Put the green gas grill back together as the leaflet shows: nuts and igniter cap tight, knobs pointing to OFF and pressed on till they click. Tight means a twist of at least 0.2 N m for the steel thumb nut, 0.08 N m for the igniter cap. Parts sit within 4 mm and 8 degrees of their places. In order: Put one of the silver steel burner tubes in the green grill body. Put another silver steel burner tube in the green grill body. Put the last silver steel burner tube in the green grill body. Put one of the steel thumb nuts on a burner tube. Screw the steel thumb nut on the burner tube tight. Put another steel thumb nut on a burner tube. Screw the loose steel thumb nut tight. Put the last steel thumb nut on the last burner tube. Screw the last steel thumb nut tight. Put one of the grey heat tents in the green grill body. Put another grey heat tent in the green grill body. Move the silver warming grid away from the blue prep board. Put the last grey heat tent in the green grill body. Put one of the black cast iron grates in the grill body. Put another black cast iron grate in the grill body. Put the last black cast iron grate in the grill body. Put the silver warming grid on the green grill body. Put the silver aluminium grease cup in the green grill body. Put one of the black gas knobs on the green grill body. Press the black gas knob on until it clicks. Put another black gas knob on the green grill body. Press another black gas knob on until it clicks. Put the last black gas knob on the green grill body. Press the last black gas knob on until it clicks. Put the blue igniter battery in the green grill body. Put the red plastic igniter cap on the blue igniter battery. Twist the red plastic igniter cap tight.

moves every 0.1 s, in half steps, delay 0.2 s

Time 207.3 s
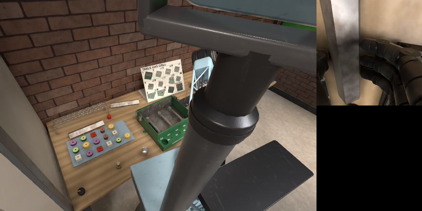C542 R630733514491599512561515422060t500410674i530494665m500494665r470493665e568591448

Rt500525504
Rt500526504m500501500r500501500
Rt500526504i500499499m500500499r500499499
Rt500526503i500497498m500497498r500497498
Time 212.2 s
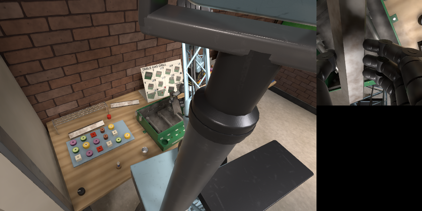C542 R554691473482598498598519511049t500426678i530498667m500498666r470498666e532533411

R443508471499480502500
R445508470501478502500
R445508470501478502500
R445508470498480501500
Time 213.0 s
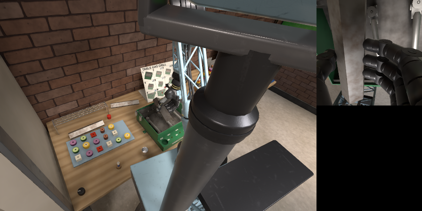C542 R530696460483598491589520542049t500426678i530498667m500498666r470498666e524531406

R451522475499480502500
R458526477501484502500
R475528485501490502500
R487526491
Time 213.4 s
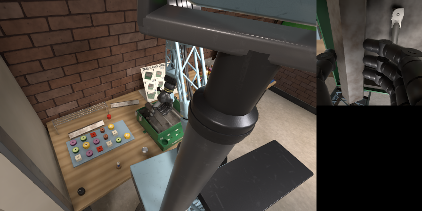C542 R519700454483598488581521555049t500426678i530498667m500498666r470498666e520532406

R498516499
hold
hold
hold
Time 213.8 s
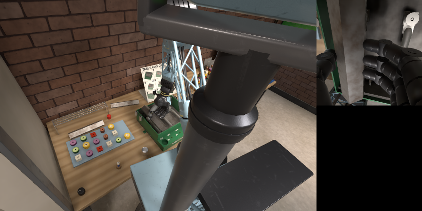C542 R515706452483598487579521558049t500426678i530498667m500498666r470498666e519534409

hold
R501498498499500496500
R501500496502498491500
R499502496501498489500
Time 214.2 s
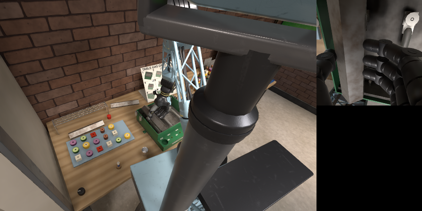C542 R515705452483598487579521558049t500426678i530498667m500498666r470498666e519534409

R501506498498500492500
R502508499496500495500
R502510501
R500506500498500499500
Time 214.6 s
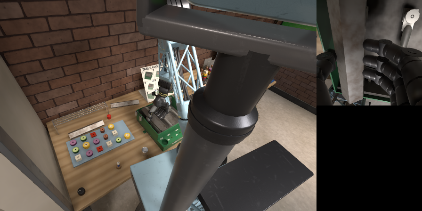C542 R516707451490599487579516559049t500426678i530498667m500498666r470498666e514535408

R499504502
R497502505
R495502506501500502500
R497502503502500501500
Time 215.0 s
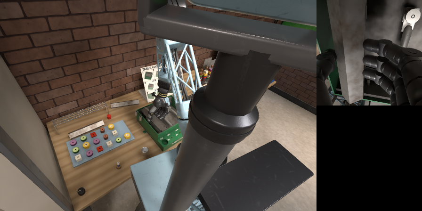C542 R516708452491599486580516558049t500426678i530498667m500498666r470498666e512537409

R500496500500500500500
R498496501
hold
hold
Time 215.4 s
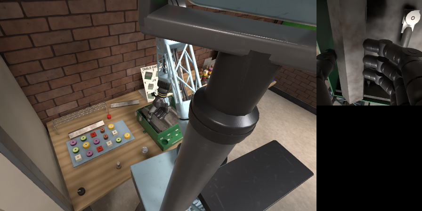C542 R515709452491599486579516559049t500426678i530498667m500498666r470498666e512538410

hold
hold
R501498502503500503500
R502498499504500505500
R502498499504502505500
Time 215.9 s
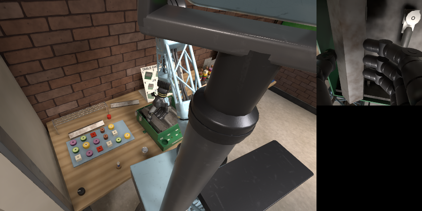C542 R515709452491599486579516559049t500426678i530498667m500498666r470498666e512538410

hold
hold
hold
R500500500
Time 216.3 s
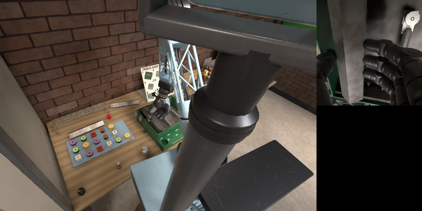C542 R515709452488599488579516559049t500426678i530498667m500498667r470498666e515537410

R500504500501500502500
R500508500503500503500
R502508499504500505500
R500508500503500503500
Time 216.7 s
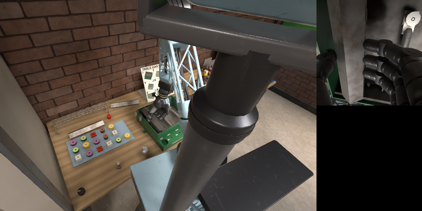C542 R515710452488599489579516559049t500426678i530498667m500498667r470498666e515537410

R500508500
R498510499
R500510500
R502510499
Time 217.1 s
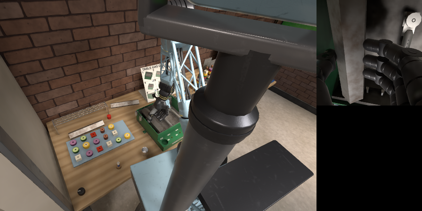C542 R515712452486599491579516559049t500426678i530498667m500498667r470498667e518537412

R500508500
R500508500
R500508500
R500508500
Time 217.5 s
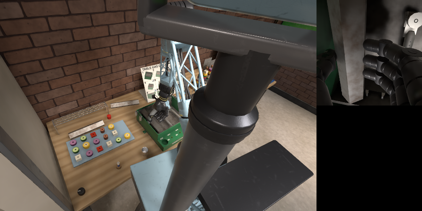C542 R515714452486599491579516559049t500426678i530498667m500498667r470498667e518539414

R500508500
R500510500
R500510500
R500506500
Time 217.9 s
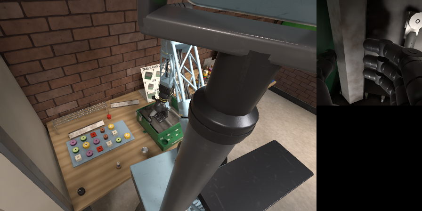C542 R515717452486599491579516559049t500426678i530498667m500498667r470498667e519541416

R500498500
hold
hold
hold
hold
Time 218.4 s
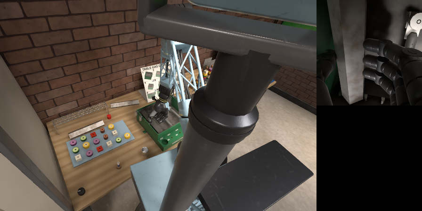C542 R515717452486599491579516559049t500426678i530498667m500498666r470498666e519541416

hold
Rt500500501i500504504m500504504r500504504
Rt500486496i500505504m500505504r500505504
Rt500481494i500506505m500506505r500506505
Rt500480493i500505504m500505504r500505504
Ri500501501m500501501r500501501
R497500497t500484494i500498499m500498499r500498499
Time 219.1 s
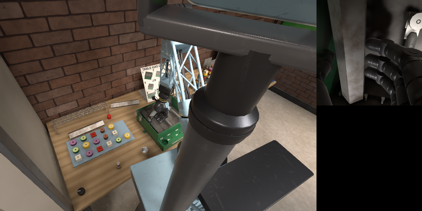C542 R515717452486599491579516559060t500419677i530503671m500503670r470503670e519541416

Rt500483493
Rt500483493r500498499
Rt500483492i500499499
hold
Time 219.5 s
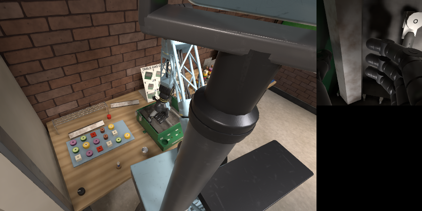C542 R516718453487599491579516559064t500415676i530503671m500503671r470503671e519541417

Rt500484493
Rt500487495
R492494494t500489496
R492472494t500491497
R494446495t500492498
R496428495t500493498
R496430495t500492498
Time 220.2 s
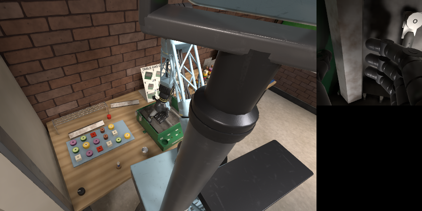C542 R516716453487599492579515559063t500416675i530502671m500503671r470502671e519540415

R495454497t500491497
Rt500493498i500500501
Rt500501501m500499501r500500501
R502500499t500506502i500500501
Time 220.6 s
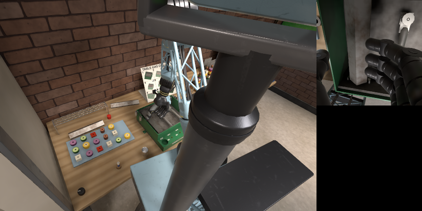C542 R515702452486599492579516559069t500410674i530502671m500502671r470502671e518531405

Rt500508502
Rt500506501
Rt500498500i500493495m500494495r500493495
Rt500498501m500494496
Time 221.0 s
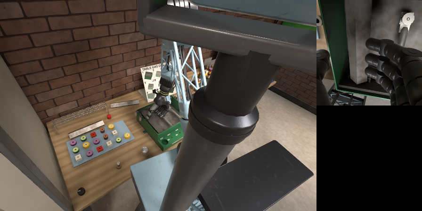C542 R515702452486599491579516559066t500413675i530502672m500502672r470502672e518531405

Rm500495496r500494496
Rt500497500i500497497m500497497r500497497
Rt500495499
hold
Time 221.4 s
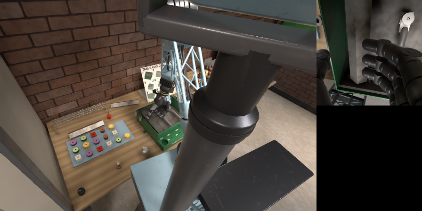C542 R515702452486599491579517559060t500412676i530496667m500496668r470496667e518531405

hold
hold
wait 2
R489482512500494500500
R477466528500486500500
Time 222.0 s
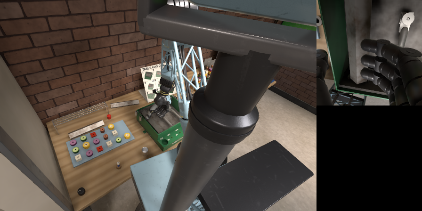C542 R515702452486599491579517559064t500407675i530494665m500495666r470494665e518531405

R454472551500474500500
R434490574499462498500
R420502590499454498500
R413508594500450500500
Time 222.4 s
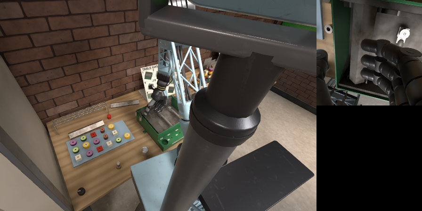C542 R509697460488599489570517570064t500407675i530494665m500495666r470494665e515531404

R414508596502450499500
R414510598502450499500
R412510597502450499500
R414510596502450501500
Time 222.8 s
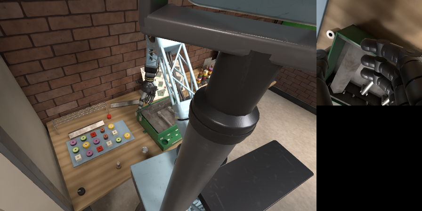C542 R491698480494599485539516590064t500407675i530494665m500495666r470494665e506543412

R414508596502450501500e463582544
R415510596502450501500
R418514589502454501500
R426520582502458501500
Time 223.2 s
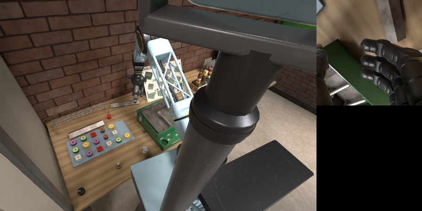C542 R472700501500599484503516599064t500407675i530494665m500495666r470494665e498560422

R439534570502464501500
R453552553502472501500
R472558531502484501500
R489550514502494501500
